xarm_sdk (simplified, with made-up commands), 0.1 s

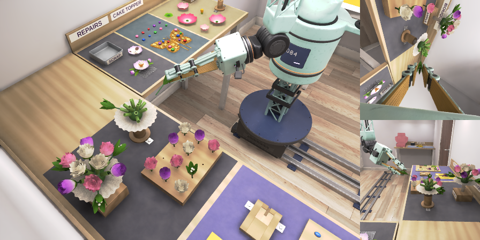R 830 -201 202, 72 -63 -29, 46 12 88, 19. Camera 1332 248 778, -49 -41 -77, -64 77 -1
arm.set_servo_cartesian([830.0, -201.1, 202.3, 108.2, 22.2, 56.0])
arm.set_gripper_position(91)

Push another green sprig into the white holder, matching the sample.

arm.set_servo_cartesian([830.8, -223.1, 180.6, 106.3, 14.0, 54.6])
arm.set_gripper_position(73)
